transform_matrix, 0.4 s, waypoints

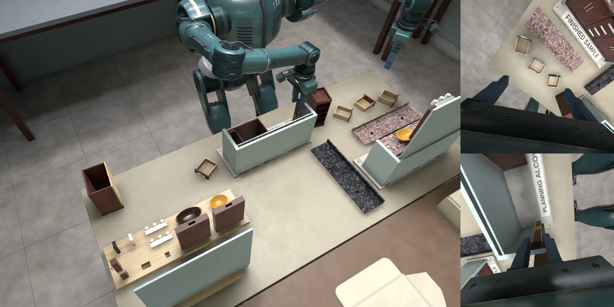R 350 45 160, 3 0 -100, -100 -1 -3, 28. L 395 412 260, 0 -1 -100, 51 -86 1, 110. Base. Camera 1007 -590 1039, -52 28 -81, 47 88 0
right matrix: 0.008 -0.999 0.034 0.350 -1.000 -0.008 -0.003 0.045 0.003 -0.034 -0.999 0.160; gripper: 0.028
left matrix: 0.863 0.505 0.002 0.395 0.505 -0.863 -0.011 0.412 -0.004 0.010 -1.000 0.260; gripper: 0.110
base: 0.000 0.000 0.000

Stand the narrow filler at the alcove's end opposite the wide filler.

right matrix: 0.008 -0.999 0.036 0.349 -1.000 -0.008 -0.003 0.044 0.004 -0.036 -0.999 0.175
left matrix: 0.863 0.505 0.001 0.395 0.505 -0.863 -0.011 0.412 -0.004 0.010 -1.000 0.260
